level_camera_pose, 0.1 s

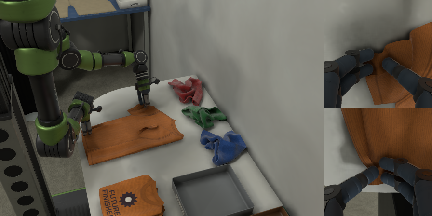R -342 1134 1160, 0 100 0, 38 0 -93, 0, tips 0 -7 143, 12 10 146, -12 10 145. L -83 1134 1353, 1 100 0, 38 0 -92, 11, tips 0 14 145, 12 -14 147, -12 -14 146. Base. Camera 1152, 0 65 76, 100 0 0
R415784540500600500538500407000t500500500i500500500m500500500 L479783588501600500538500408011t500500500i500500500m500500500 B500500500

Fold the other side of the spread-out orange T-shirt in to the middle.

R415784540500600500538499407007t500494503i500502501m500501500 L479784588500600500538500408000t500491497i500508498m500507498
